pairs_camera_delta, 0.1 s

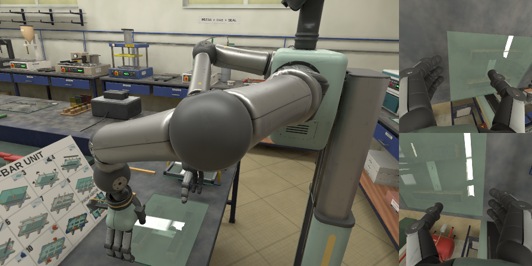R -35 210 871, -11 99 11, 25 -8 96, 90, tips 0 -55 145, 23 53 147, 0 53 147, -23 52 147. L -181 281 674, 4 82 58, 27 -56 78, 89, tips 0 54 145, 23 -52 147, 0 -53 147, -23 -52 147. Base. Camera 1456, 3 -93 -36

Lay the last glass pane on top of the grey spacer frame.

R: position x=-1 y=+4 z=+2 grip=+1 thumb thumb_x=+0 thumb_y=+0 thumb_z=+0 index index_x=+0 index_y=+0 index_z=+0 middle middle_x=+0 middle_y=+0 middle_z=+0 ring ring_x=+0 ring_y=+0 ring_z=+0 | L: position x=+0 y=+4 z=+3 grip=+1 thumb thumb_x=+0 thumb_y=+0 thumb_z=+0 index index_x=+0 index_y=+0 index_z=+0 middle middle_x=+0 middle_y=+0 middle_z=+0 ring ring_x=+0 ring_y=+0 ring_z=+0 | base forward=+0 left=+0 turn_left=+0.0
